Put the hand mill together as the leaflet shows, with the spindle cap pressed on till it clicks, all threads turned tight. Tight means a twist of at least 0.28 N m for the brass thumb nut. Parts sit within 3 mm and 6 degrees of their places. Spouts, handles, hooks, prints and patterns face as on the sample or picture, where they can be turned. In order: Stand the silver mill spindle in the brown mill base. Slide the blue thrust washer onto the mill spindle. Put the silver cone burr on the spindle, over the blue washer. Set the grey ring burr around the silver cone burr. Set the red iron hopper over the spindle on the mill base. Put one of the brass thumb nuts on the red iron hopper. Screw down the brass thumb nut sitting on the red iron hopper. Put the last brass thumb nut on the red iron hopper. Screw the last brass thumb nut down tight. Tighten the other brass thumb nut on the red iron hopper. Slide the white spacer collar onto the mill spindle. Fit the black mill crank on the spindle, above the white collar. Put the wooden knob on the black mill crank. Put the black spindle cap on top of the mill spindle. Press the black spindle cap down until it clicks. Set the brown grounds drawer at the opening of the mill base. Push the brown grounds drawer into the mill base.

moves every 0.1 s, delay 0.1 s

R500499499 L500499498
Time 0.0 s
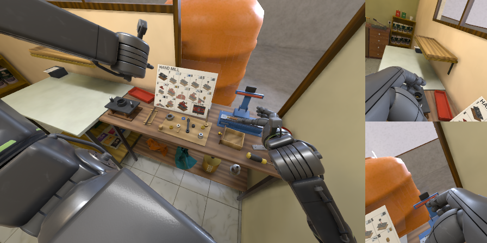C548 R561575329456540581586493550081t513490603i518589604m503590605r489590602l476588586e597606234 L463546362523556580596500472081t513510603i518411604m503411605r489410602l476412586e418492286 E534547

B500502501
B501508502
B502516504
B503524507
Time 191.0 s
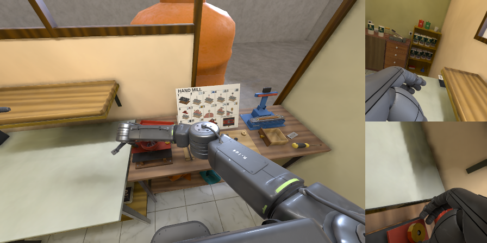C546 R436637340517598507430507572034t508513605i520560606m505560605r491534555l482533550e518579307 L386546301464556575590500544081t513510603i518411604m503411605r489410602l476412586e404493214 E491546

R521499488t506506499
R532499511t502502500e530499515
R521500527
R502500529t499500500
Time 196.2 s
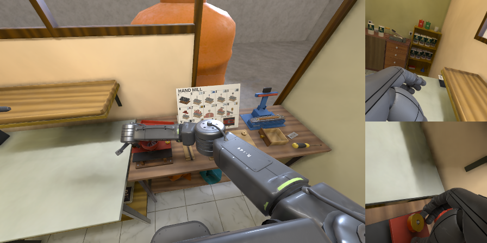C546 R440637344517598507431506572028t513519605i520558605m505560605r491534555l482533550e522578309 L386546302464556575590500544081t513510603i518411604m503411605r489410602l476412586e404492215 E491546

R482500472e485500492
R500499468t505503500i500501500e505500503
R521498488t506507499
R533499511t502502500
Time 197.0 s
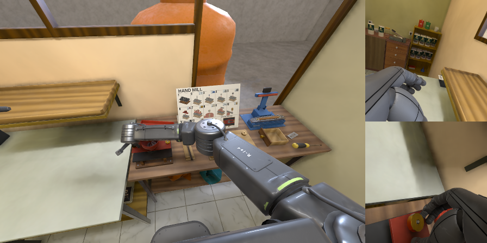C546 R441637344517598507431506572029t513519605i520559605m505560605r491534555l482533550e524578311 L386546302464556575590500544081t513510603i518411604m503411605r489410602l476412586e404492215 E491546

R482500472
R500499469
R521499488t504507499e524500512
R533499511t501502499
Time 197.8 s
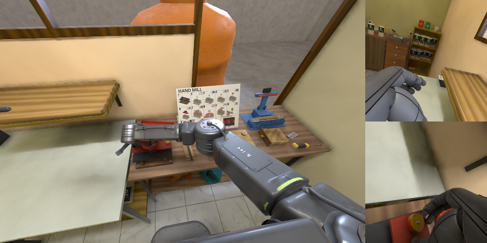C546 R441637344517598507431506572028t513519604i520559605m505560605r491534555l482533550e524578311 L386546302464556575590500544081t513510603i518411604m503411605r489410602l476412586e404492215 E491546

R482500472e485508489
R500499469e506512499
R520498488t506507500
R532498511t501502500
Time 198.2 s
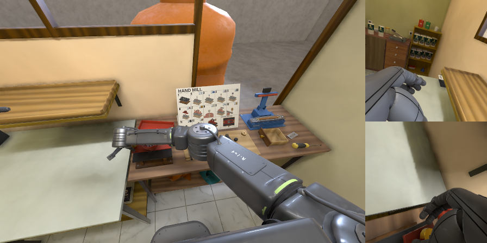C546 R437637337517598508431507572030t512517604i520560605m505560605r491534555l482533550e519579307 L386547301464556575590500544081t513510603i518411604m503411605r489410602l476412586e405493215 E491546

R521499527
R505500530
R496501523
R493500512
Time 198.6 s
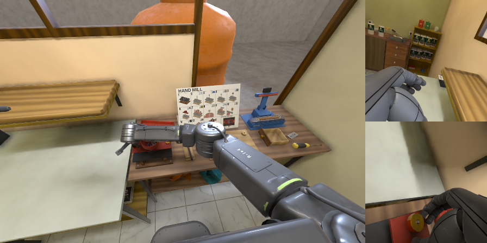C546 R441637344517598507431506572028t513519604i520559605m505560605r491534555l482533550e525580310 L386546302464556575590500544081t513510603i518411604m503411605r489410602l476412586e404492215 E491546

hold
hold
Ri501503500
hold
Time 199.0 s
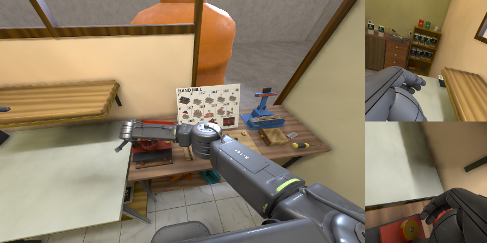C546 R440637346517598507431506572029t512518604i520558605m505560605r491534555l482533550e522580309 L386546302464556575590500544081t513510603i518411604m503411605r489410602l476412586e405492215 E491546

R499500497i501503500
R488500487i500503501
R479500475
R486500467i500501501
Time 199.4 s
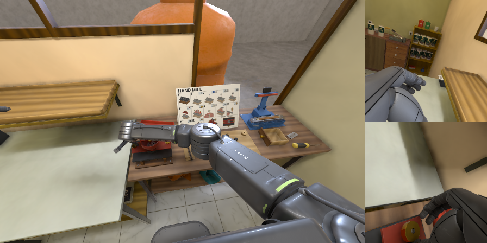C546 R438637345517598508431507572031t509517604i520561605m505560605r491534555l482533550e521580308 L386546301464556575590500544081t513510603i518411604m503411605r489410602l476412586e404492214 E491546

R501498466t507503501i500499500
R519498485t512507501i500498500
R531498510t504503500e530499515
R521499526t500501500
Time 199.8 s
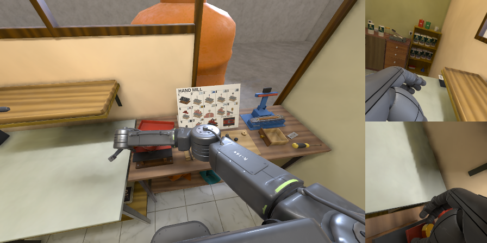C546 R440637338517598508431506572031t514519605i520561606m506564606r491534555l482533550e525581309 L386546302464556575590500544081t513510603i518411604m503411605r489410602l476412586e405493215 E491546

R502499529
R483501511t499499500i499497499
R471501489
R482500472
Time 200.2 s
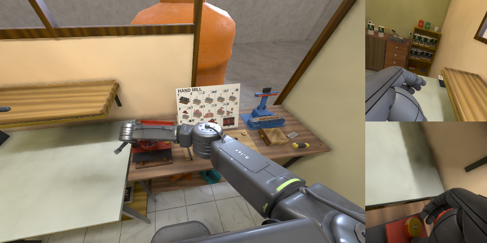C546 R439637344517598507431507572029t512518605i520558605m505560605r491534555l482533550e522580309 L386546302463556575590500544081t513510603i518411604m503411605r489410602l476412586e404492214 E491546

R499499468i500501500
R520498486t509507500
R532499510t503503500e530499515
R521499527t500501500
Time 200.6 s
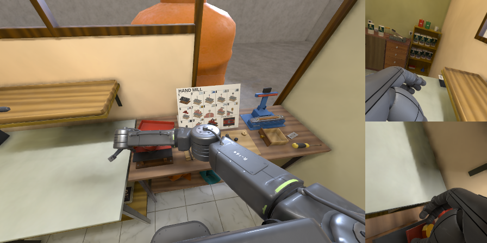C546 R439637337517598508430506572030t513518605i520560605m506562606r491534555l482533550e522581308 L386546302464556575590500544081t513510603i518411604m503411605r489410602l476412586e405493215 E491546

R503500530
R483500512
R472500489
R482500472i500502501
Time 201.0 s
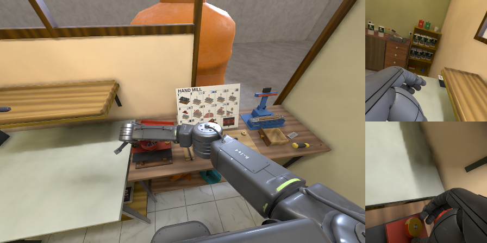C546 R439637344517598507431507572029t511518605i520558605m505560605r491534555l482533550e522580309 L386546302464556575590500544081t513510603i518411604m503411605r489410602l476412586e404492215 E491546

R499499468
R519498486t509507500
R532498510t503503500
R521499527t501501500
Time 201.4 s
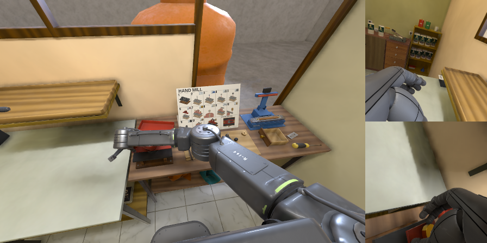C546 R440637338517598508431506572031t513519605i520560606m506564606r491534555l482533550e524581309 L386546302464556575590500544081t513510603i518411604m503411605r489410602l476412586e405492215 E491546

R505500531
R496501524t499499500
hold
hold
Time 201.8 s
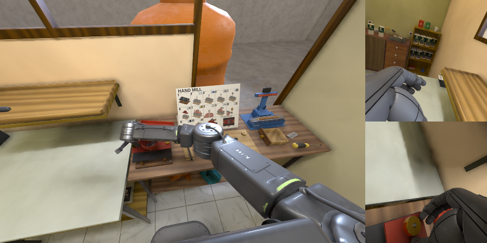C546 R440637345517598507431507572028t513519605i520558605m505560605r491534555l482533550e523580309 L386546302464556575590500544081t513510603i518411604m503411605r489410602l476412586e404492215 E491546

R499500501i500503500
hold
Ri500504500
R501499499e498496501
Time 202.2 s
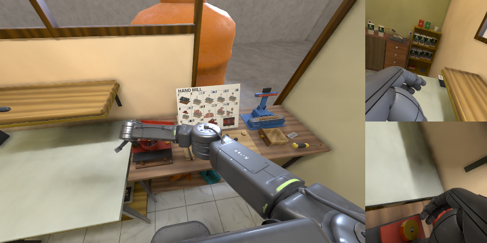C546 R440637346517598508431506572029t512518605i519559605m505560605r491534555l482533550e522580308 L386546302464556575590500544081t513510603i518411604m503411605r489410602l476412586e404492215 E491546

R500493498i501504501
R498488496
R495485492i501500500
R492486489t501501500i500498500
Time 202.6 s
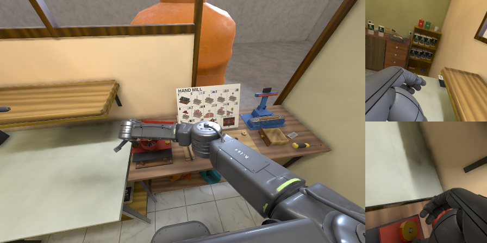C546 R440635345517598508431506572031t512517605i520562606m505560605r491534555l482533550e522579309 L386546301464556575590500544081t513510603i518411604m503411605r489410602l476412586e405492214 E491546

R493490489
hold
hold
hold
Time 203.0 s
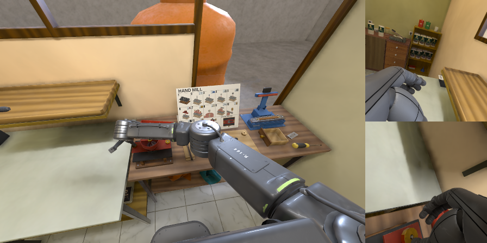C546 R437632343517598508431506572029t512518605i520560606m505560605r491534555l482533550e520577309 L386546301464556575590500544081t513510603i518411604m503411605r489410602l476412586e405492215 E491546

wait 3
Rt500497501i499504501m500497498
Rt500488501i497514501m499486489
Rt500479500i495523500m499478474
Rt500476498i494523497m500481466
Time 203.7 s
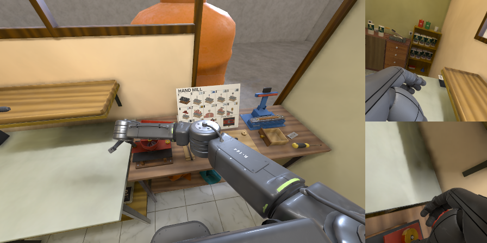C546 R437632343517598508431506572039t512508606i518574607m504546593r491534555l482533550e520577309 L386546301464556575590500544081t513510603i518411604m503411605r489410602l476412586e405492215 E491546

Rt500481498i495515497m501491473
Rm501498483
hold
Rm500500496
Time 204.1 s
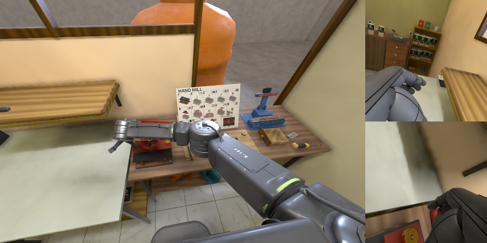C546 R437632343517598508431506572060t512490603i513588604m505537565r491534555l482533550e520577309 L386546301464556575590500544081t513510603i518411604m503411605r489410602l476412586e405492215 E491546

Rt500506501i500497501
Rt500510499i500492500
Rt500514494i500488496
Rt500515487i500489491
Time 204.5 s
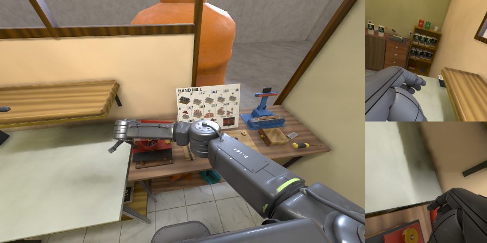C546 R437632343517598508431506572049t513497603i513582605m505537563r491534555l482533550e520577309 L386546301464556575590500544081t513510603i518411604m503411605r489410602l476412586e405492215 E491546

Rt500511488i500489487
Rt501511492i500490490
Rt502509497i501490495
Rt500502501i500500501m500500499
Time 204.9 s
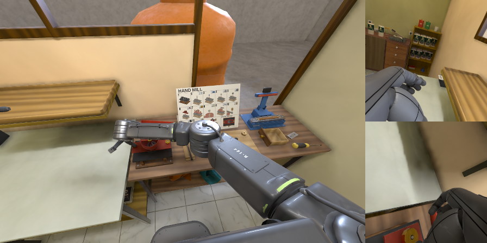C546 R437632343517598508431506572026t513513591i513567592m505537563r491534555l482533550e520577309 L386546301464556575590500544081t513510603i518411604m503411605r489410602l476412586e405492215 E491546

Rt501510498i502488497m500500498r500500499l501500499
Rt500502499i500496499m500500499r500500501l501500500
Rt501508497i502490496m500500499r500500499l500500499
Rt500496500i500502501m500500501r500500501l500500501
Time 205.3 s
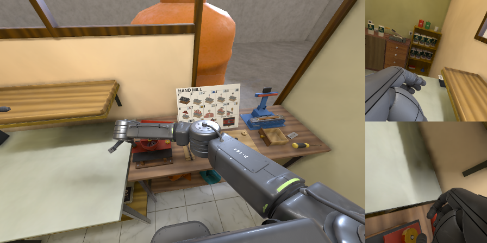C546 R437632343517598508431506572015t514520590i514559590m505537561r491534555l482533550e520577309 L386546301464556575590500544081t513510603i518411604m503411605r489410602l476412586e405492215 E491546

Rt500499500i500499500
Rt500497501i499504502
hold
hold
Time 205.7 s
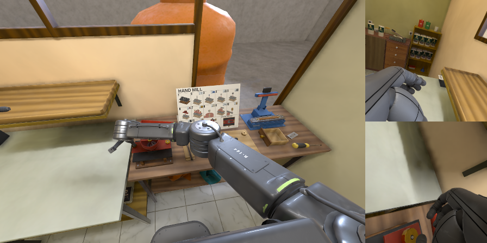C546 R437632343517598508431506572018t514518590i514560591m505537562r491534556l482533550e520577309 L386546301464556575590500544081t513510603i518411604m503411605r489410602l476412586e405492215 E491546

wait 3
R501499499500499500500
R501499499500498500500
R501499499500496500500
R502499499500493499500
R502500498499490499500
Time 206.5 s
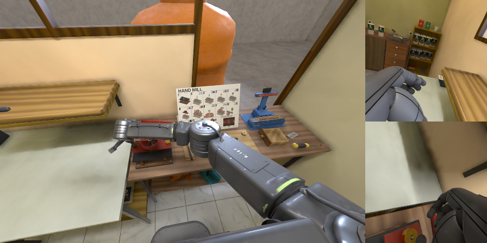C546 R437632343517598508429507570018t514518590i514561592m505537562r491534556l482533550e521577309 L386546301464556575590500544081t513510603i518411604m503411605r489410602l476412586e405492215 E491546

R503500498499487499500
R503500498499485499500
R503500498500483499500
R503500498500482499500
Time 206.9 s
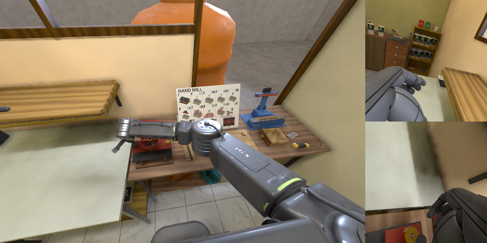C546 R437632342517598509422508562018t514518590i514561592m505537562r491534556l482533550e522577310 L386546301464556575590500544081t513510603i518411604m503411605r489410602l476412586e405492215 E491546

R503500498500481499500
R504500498499481499500
R504500498499481499500
R503500498499480499500
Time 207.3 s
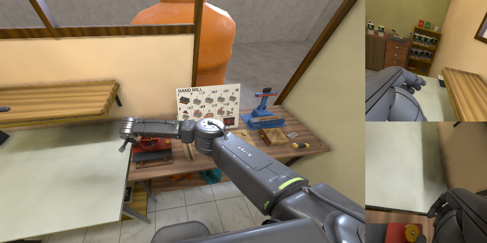C546 R438633342517598512410510543018t514518590i514561592m505537562r491534556l482533550e525577311 L386546301464556575590500544081t513510603i518411604m503411605r489410602l476412586e405492214 E491546

R503501498499480499500
R503501498499481499500
R504502498499482499500e502499501
R503505498500484500500e501501500
